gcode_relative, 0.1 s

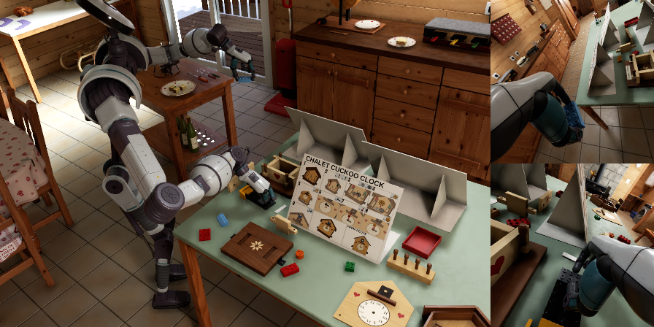R 577 -289 25, 17 10 -98, 59 -81 1, 13, tips 24 34 133, 26 81 135, 9 56 79. L 573 298 352, 1 0 -100, -97 26 -1, 34, tips 22 -24 153, 21 -101 155, 8 -56 78. Base. Camera 446 -1797 1295, 3 82 -58, 99 -10 -9

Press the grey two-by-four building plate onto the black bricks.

T1 G91 G1 X0.0 Y0.0 Z1.6 A0.0 B0.0 C0.0 S0.0
T2 G91 G1 X0.0 Y0.0 Z0.0 A0.0 B0.0 C0.0 S18.8
